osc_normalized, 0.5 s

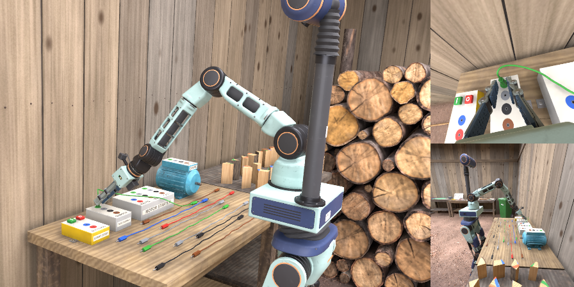R 722 151 90, 69 16 -71, 12 -99 -10, 25. Base. Camera -438 1335 646, 49 -85 -19, -86 -51 6

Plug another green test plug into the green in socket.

[-0.329, -0.250, 0.231, -0.024, 0.281, 0.041, 0.62, 0.000, 0.000, 0.000]
